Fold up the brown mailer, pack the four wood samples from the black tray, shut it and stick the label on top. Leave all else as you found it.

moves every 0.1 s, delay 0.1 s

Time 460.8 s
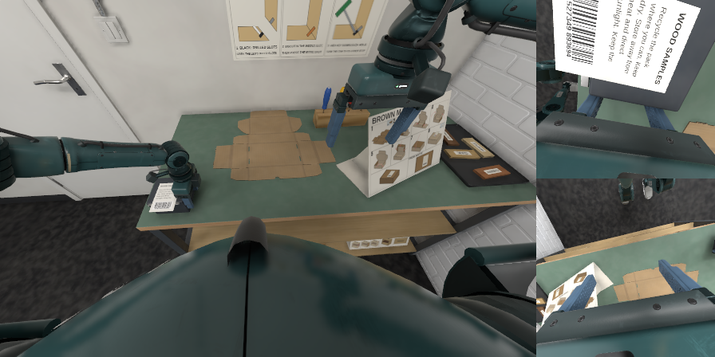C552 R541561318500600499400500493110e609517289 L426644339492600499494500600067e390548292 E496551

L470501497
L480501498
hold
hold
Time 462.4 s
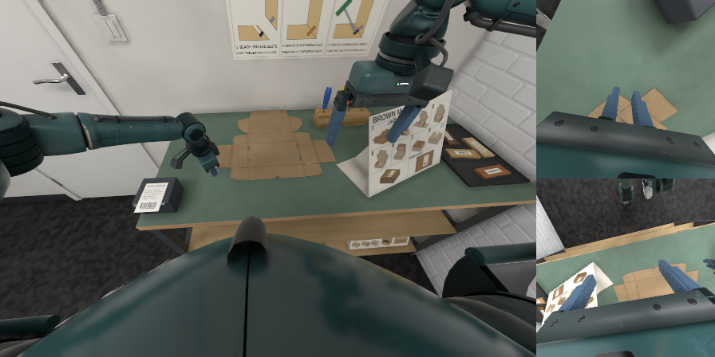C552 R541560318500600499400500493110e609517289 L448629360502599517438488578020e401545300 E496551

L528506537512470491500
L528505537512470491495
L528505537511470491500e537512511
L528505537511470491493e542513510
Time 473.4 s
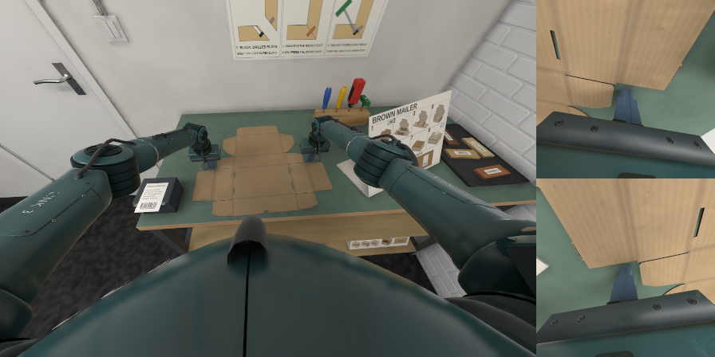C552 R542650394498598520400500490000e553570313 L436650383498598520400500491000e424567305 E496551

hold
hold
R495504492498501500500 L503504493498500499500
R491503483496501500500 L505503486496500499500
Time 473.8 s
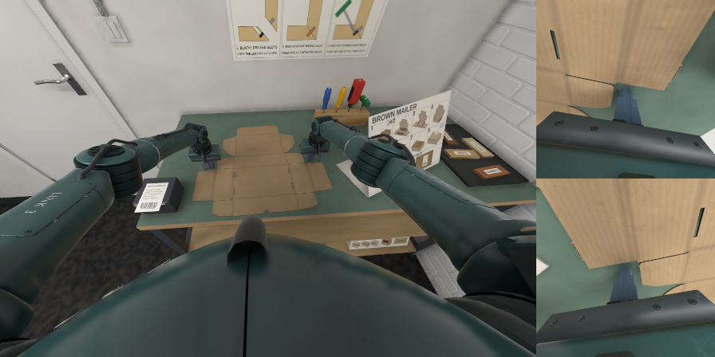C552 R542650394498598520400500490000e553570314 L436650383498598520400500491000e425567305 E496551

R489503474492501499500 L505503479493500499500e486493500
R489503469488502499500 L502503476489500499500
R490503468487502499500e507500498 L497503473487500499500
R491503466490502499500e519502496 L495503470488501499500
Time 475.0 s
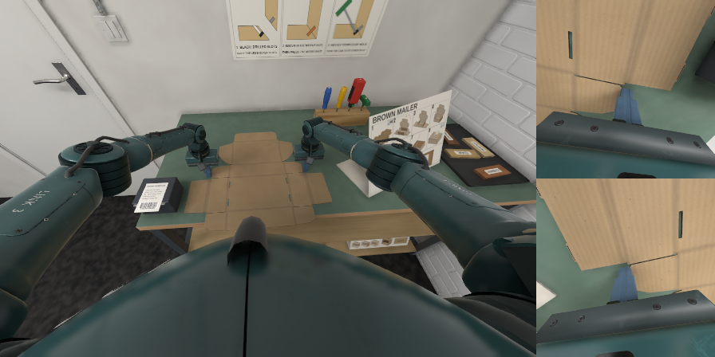C552 R535651378501600500400501494000e561572312 L436650371499600500400499492000e420565304 E496551

R494498500 L506497501
R493494500 L507494501
R492490500500499502500 L508490501
R491486500 L509486501
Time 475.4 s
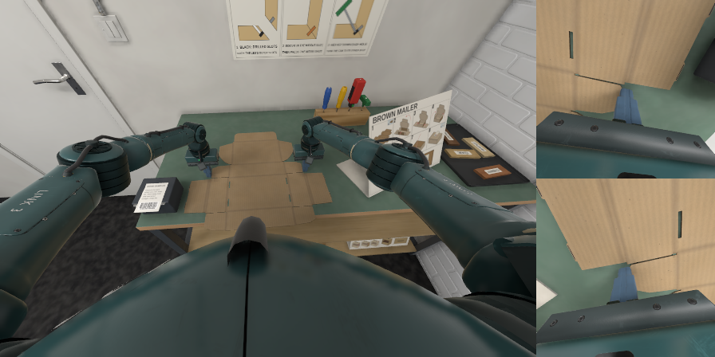C552 R535650378502600500400502494000e561572312 L436649371499600500400499492000e420564304 E496551

R489484500 L511483502500500498500
R487483500 L513483502
R485483500 L516483502
R484485500 L517485502
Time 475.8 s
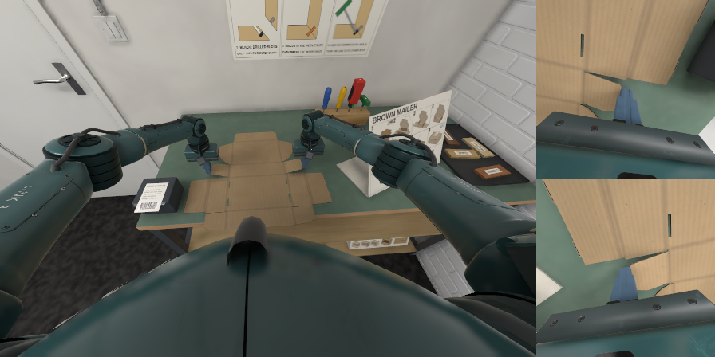C552 R534644378502600499400502494000e564570312 L437643371498600499400498492000e418560305 E496551

R487492500 L514492501
R491498500 L509499501
hold
hold
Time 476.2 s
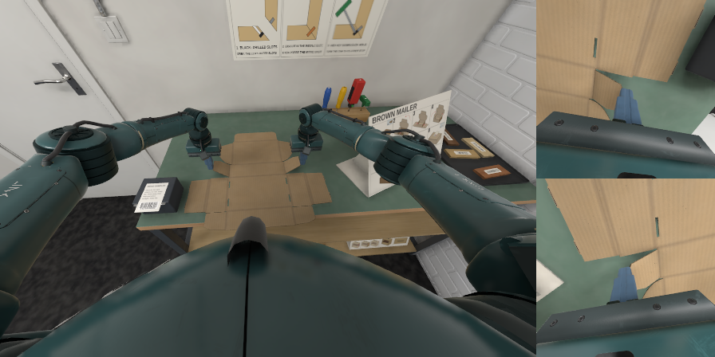C552 R531639378501600499400501494000e564568313 L440638371498600499400498492000e417558305 E496551

R507504502 L493505499
R518507503 L482508498
R519517503 L482518499
R509525501 L492525499
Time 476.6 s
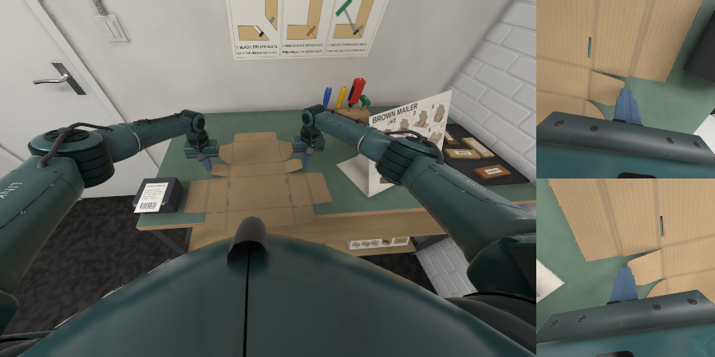C552 R534640378500600499400500493000e566569312 L437640370500600499400500492000e415558304 E496551

R498525499 L503524500
R492514500 L508514501
R489496500 L511496501
R488482499 L512482501e497486504
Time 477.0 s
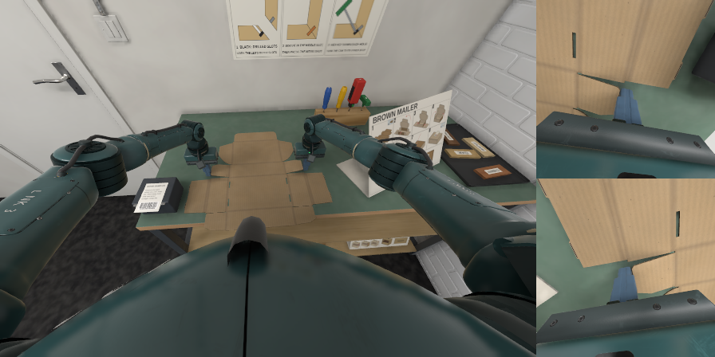C552 R535649378500600499400500493000e562572311 L437648370500600499400500492000e419564304 E496551

R479474499e504488505 L521474503e500481504
R470474498 L530474503e506483506
R459478498 L540478504
R453487497 L546487504
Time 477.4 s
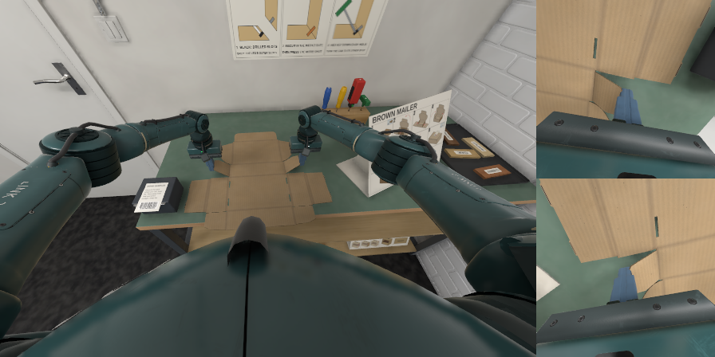C552 R529639378501600500400501493000e562568314 L443639372499600500400499492000e419558306 E496551

R454500497500500502500 L545500505500500498500
R458510497500500503500 L543510504501500497500
R465522497500500505500 L536522502501500495500
R474528499500500507500 L526529502501500493500
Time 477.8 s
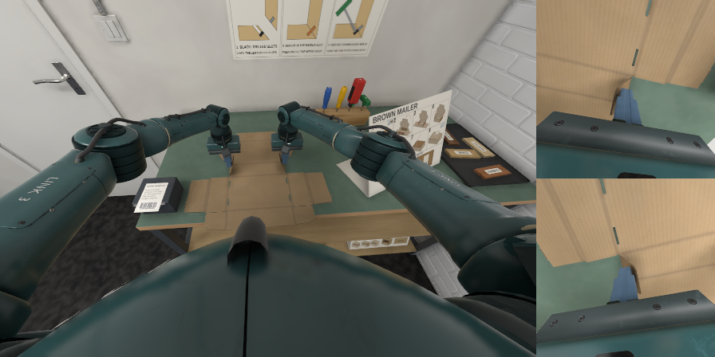C552 R510638377498600499400498493000e549567314 L461637373502600500400502492000e432559308 E496551

R485526500500500507500 L514526501501500494500
R493519500500500504500 L507519500500500496500
R498510500 L502510500500500498500
R500502500500499500510 L500502500500500499510
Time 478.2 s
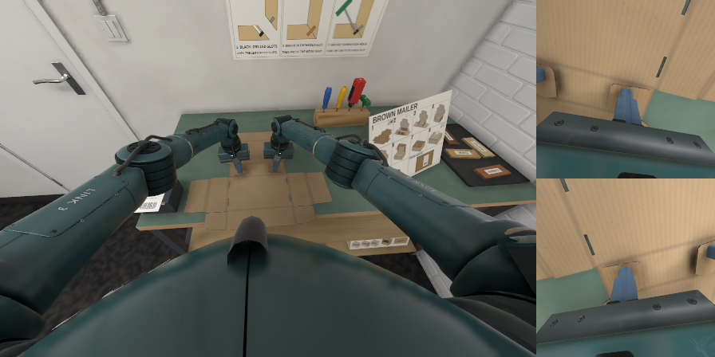C552 R503648376490599499401490493000e537570311 L469647373510600500401510492000e443566305 E496551

R502492500500496500500 L498492499500504500500
R503481498501493501500 L496481498501507500500
R508473497501491500500 L493473498501509500500e465478505
R509468495501489500510 L493469496501510500510
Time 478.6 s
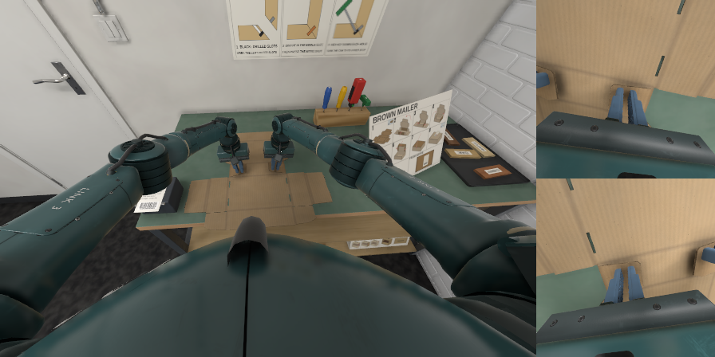C552 R503644376489599499401489488010e544570312 L468644373511599500401511497010e437564306 E496551

R510461492501486500500e539487505 L494464495501514500500
R511462486504482500497 L495466494502519500514
R507477475507480499500 L500479496502522500500
R503491467511478498495 L503493497502524500516
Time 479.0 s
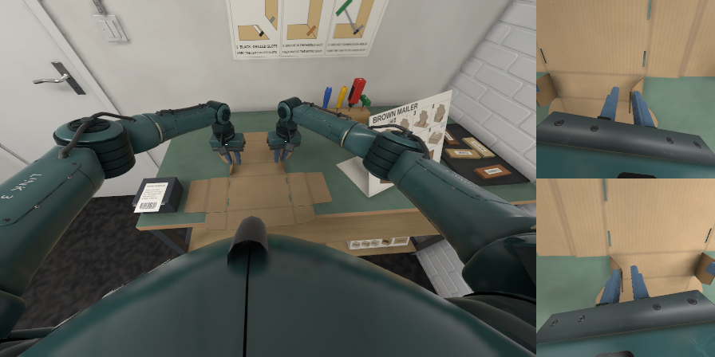C552 R507629373489599501406490468016e561566314 L466630371511599501402510518029e424554307 E496551

R501501459513476498500 L506502498502526500500
R500505453514474499500 L507504497503528500515
R499506450514474499500 L509506497503530500500
R498506449514474499495e531502485 L509507497503530500516e505502500
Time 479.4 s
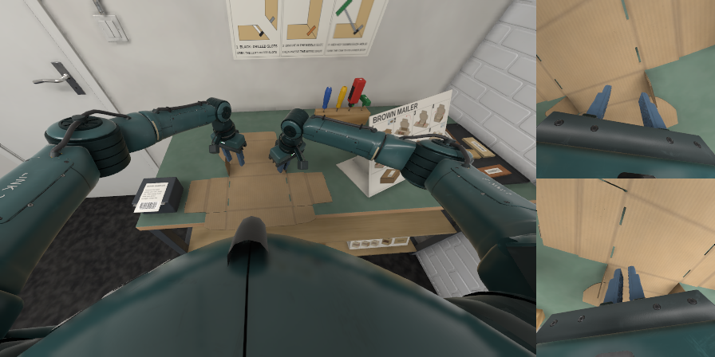C552 R508628356489598516422502437011e579568309 L468629370511599501416509553054e424554307 E496551

R498506450514473498500 L510508497503529500500e506502500
R498507450514473498495 L510508497504529500516e505504501
R497511451514475498500 L510509497503530499500e506505500
R496515453515479497500 L510509497503530500515
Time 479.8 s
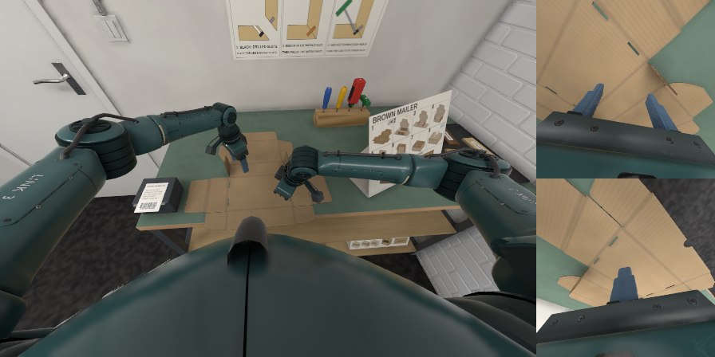C552 R508631335483593531452520415000e591570302 L472632368511599501446505584079e426556307 E496551

R494519454515482496500 L510509497503530500500
R492522456516485496500 L510508497503528500500
R491525458516486496500 L506505498502518500500
R491524461515488497500 L502502499501507500500
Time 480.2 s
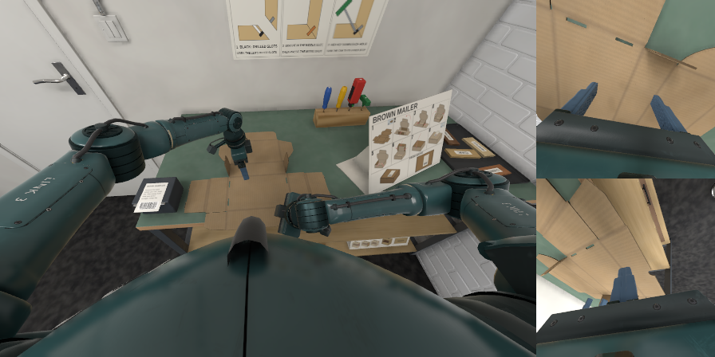C552 R506639316477586546478541412000e593578297 L476636367512599500486501599094e429558307 E496551

R494516474510492498500
hold
R500501500
R500500501500500500500
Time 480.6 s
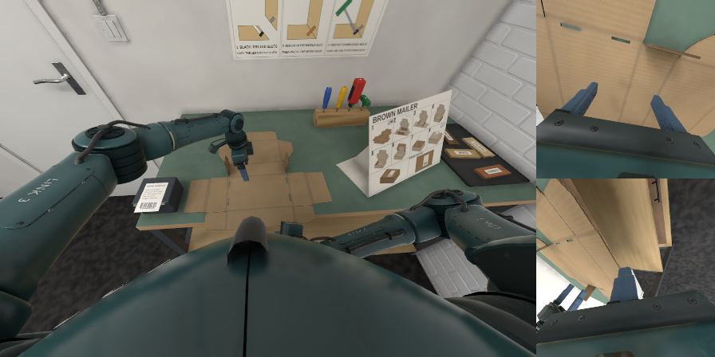C552 R503645305474579555490555417000e590586292 L476636367512599500492501600094e429559307 E496551

hold
R500501501501500500500 L500502500
R498510507503501500500 L499518501
R496521515505501500500e492506499 L498536500500501500500
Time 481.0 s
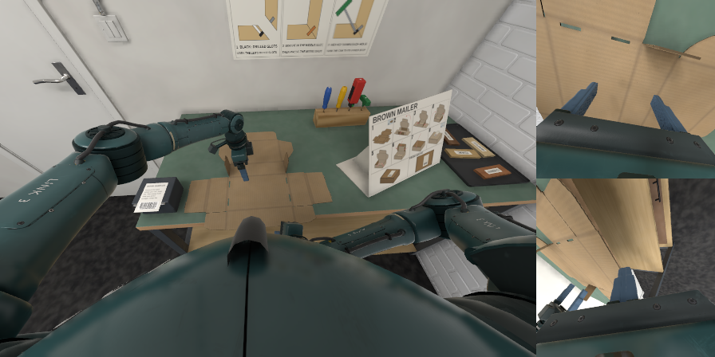C552 R503646306474578556490556418000e590586292 L476637367512599501492500600094e429559307 E496551

R496527519507502500500e489508499 L498535499
R496525519507502501500 L499522500
R496508518505501501500 L500513500
R498488517 L500512500
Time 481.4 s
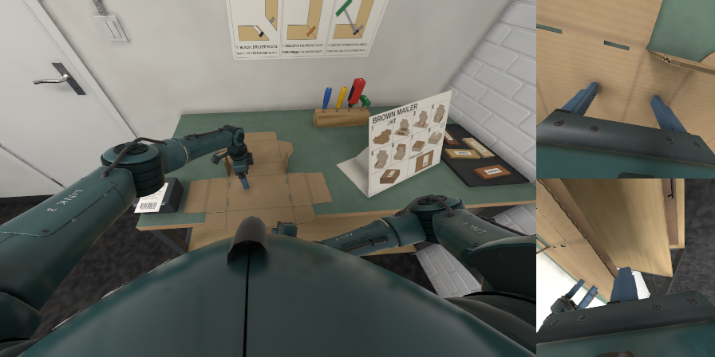C552 R501656313475573564487563423000e585590292 L476649367512599501493500600093e435567306 E496551

R498475514497499499500 L500513499
R498471515492498498500
R498473517487497497500
R498476518485496497500
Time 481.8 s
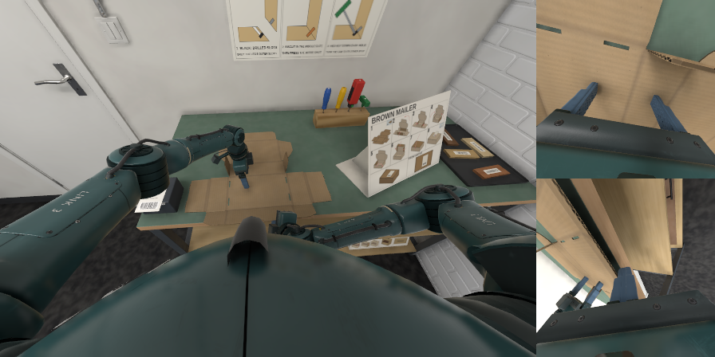C552 R501647318475578558490557419000e587585296 L475649368512599501492500600093e437567306 E496551

R498480520484496496500
R498483521483496496500e497468521
R498486525483496496500
R498490527483496496500
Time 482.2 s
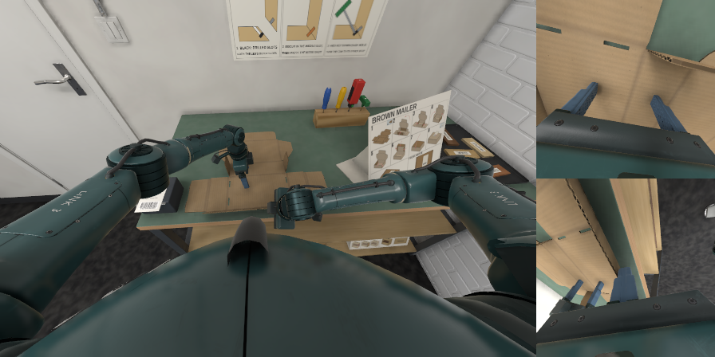C552 R501639324477590536498536407000e587573304 L475649368512599501492500600093e437567306 E496551

R498495527482496496500
R499498528482497496500
R499505530484497496500
R499511533486498496500
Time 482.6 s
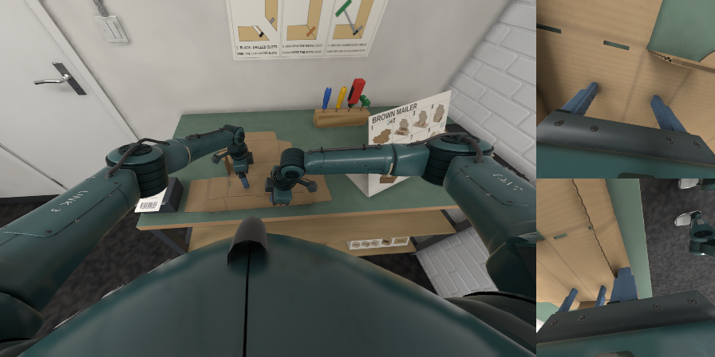C552 R500637334480597510505512401000e582565309 L476649368512599501492500600093e437567306 E496551

R499514529490498497500
R500514521
R501509514500500500500
R500500497500500500500 L500501501500500500500
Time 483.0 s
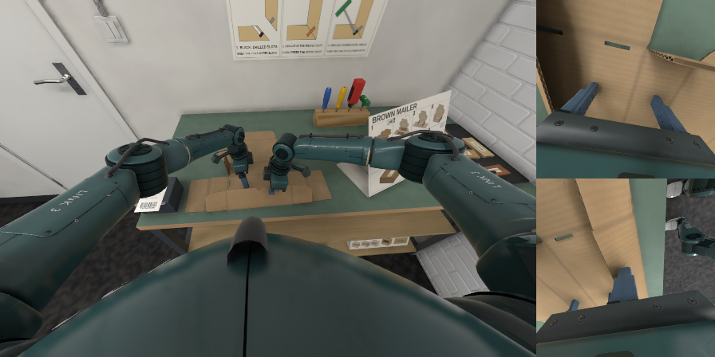C552 R499641343483598498507499400000e574566312 L475649368512599501492500600094e437567306 E496551

hold
hold
hold
hold
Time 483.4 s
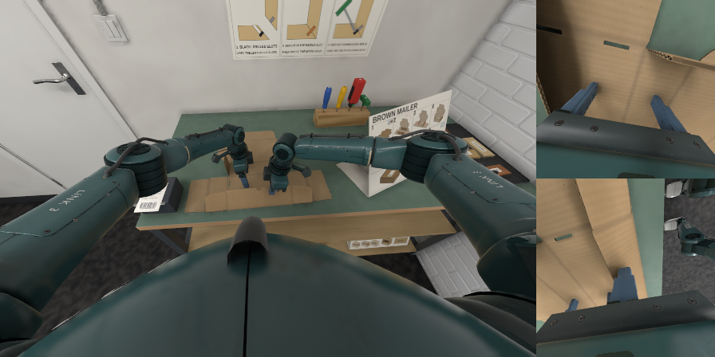C552 R499640342483598498507499400000e574565312 L475649368512599501492500600094e436567306 E496551

hold
R500500500
hold
hold
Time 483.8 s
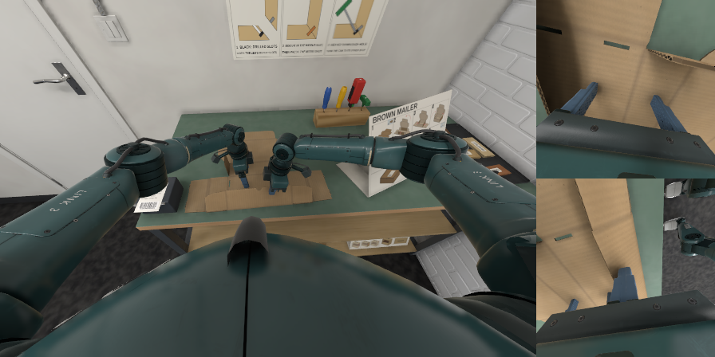C552 R499640341483599498507499400000e574565312 L475649368512599501492500600094e437567306 E496551

hold
R500500500
hold
hold
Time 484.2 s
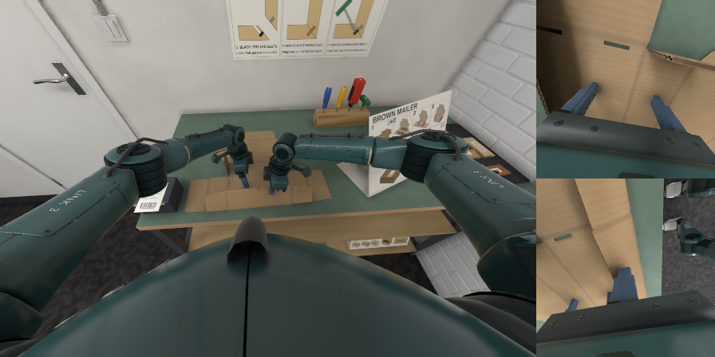C552 R499639341483599498507499400000e574565312 L475649368512599501492500600094e436567306 E496551

hold
R500501501500500500540 L500505500
R500501501500500500528 L500508500
R501504503 L500509500
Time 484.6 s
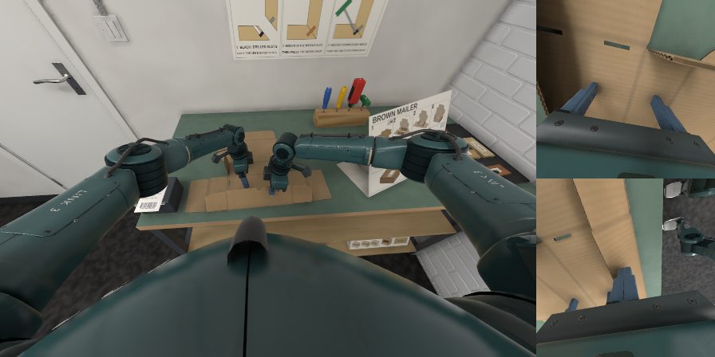C552 R499639341483598498507499400003e574565312 L475649368512599501492500600094e437567306 E496551

R502506506500499500506
R503507509501498500500
R504508509501498500487
R505508510
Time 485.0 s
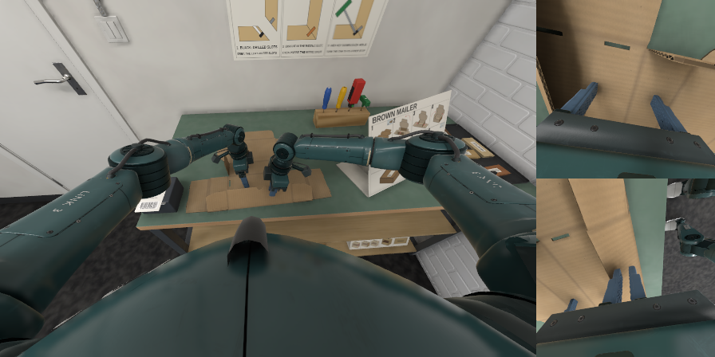C552 R499640343482598498509500400008e574566312 L475649369512599501492500600094e438567306 E496551

R506509507500499499500
R506508505
hold
hold
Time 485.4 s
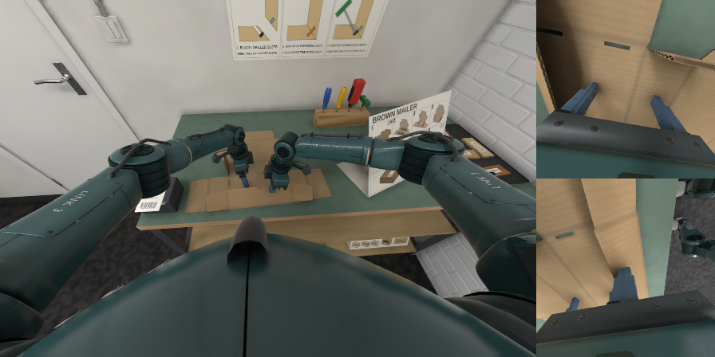C552 R499641345481598498511500401000e574566312 L476649369512599501492500600094e438567306 E496551

R507505501
R510496489502501497500
R513487475504502496515
R513487468506502497500
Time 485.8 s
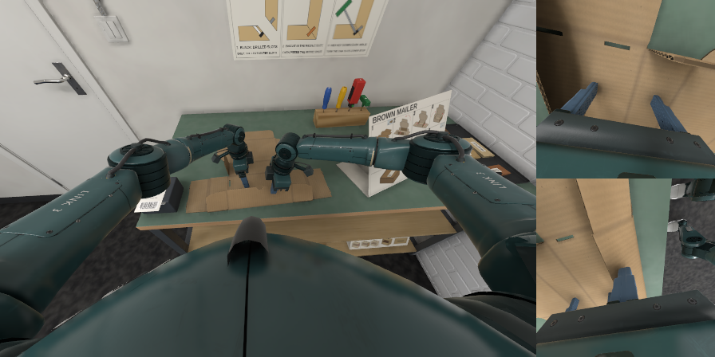C552 R501639341483599500510502401000e576566312 L475649369512599501491500600094e438567306 E496551

R512493468507501497527
R514499471507501497500
R515503472507501497523e515499493
R516505472508501497500e514500493
